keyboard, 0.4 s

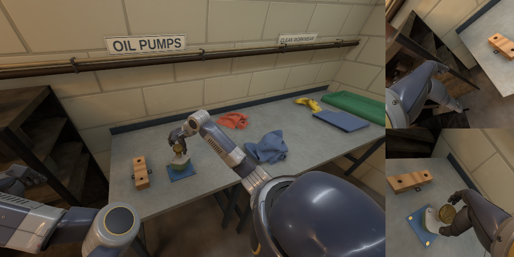R -72 510 516, -1 100 -1, -73 0 68, 73, tips 15 2 124, 24 90 126, 6 90 125, -10 41 62, -22 39 56. L -461 414 221, 0 100 0, 43 0 -90, 96, tips 15 12 123, 21 -106 124, 4 -106 125, -13 -107 122, -28 -104 102. Base. Camera 666, 0 60 80, 100 0 0

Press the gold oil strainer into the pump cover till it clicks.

R> d20 r48 w3 x1 ring 0 0 1 little 1 1 1
